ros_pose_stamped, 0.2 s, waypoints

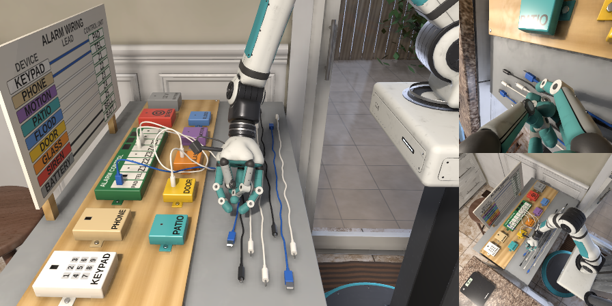R 482 104 888, 8 61 -79, -66 -56 -50, 21, tips 0 32 88, 13 -4 147, -3 -8 126, -9 12 146, 17 5 104. Base. Camera 462 738 1377, 4 -87 -49, -100 -4 -1
pose: {position: {x: 0.4820, y: 0.1038, z: 0.8883}, orientation: {x: -0.878, y: 0.349, z: 0.079, w: 0.317}}
gripper: {position: 0.0206}
thumb: {thumb_x: 0.0000, thumb_y: 0.0316, thumb_z: 0.0878}
index: {index_x: 0.0134, index_y: -0.0043, index_z: 0.1465}
middle: {middle_x: -0.0030, middle_y: -0.0083, middle_z: 0.1262}
ring: {ring_x: -0.0086, ring_y: 0.0117, ring_z: 0.1464}
little: {little_x: 0.0173, little_y: 0.0046, little_z: 0.1044}
base: {forward: 0.0000, left: 0.0000, turn_left: 0.000}

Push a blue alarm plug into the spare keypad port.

pose: {position: {x: 0.4854, y: 0.1135, z: 0.8784}, orientation: {x: -0.880, y: 0.346, z: 0.081, w: 0.316}}
gripper: {position: 0.0245}
thumb: {thumb_x: 0.0000, thumb_y: 0.0278, thumb_z: 0.1001}
index: {index_x: 0.0132, index_y: -0.0041, index_z: 0.1468}
middle: {middle_x: -0.0113, middle_y: -0.0151, middle_z: 0.1117}
ring: {ring_x: -0.0085, ring_y: 0.0116, ring_z: 0.1470}
little: {little_x: 0.0203, little_y: 0.0066, little_z: 0.0942}
base: {forward: 0.0000, left: -0.0002, turn_left: 0.000}
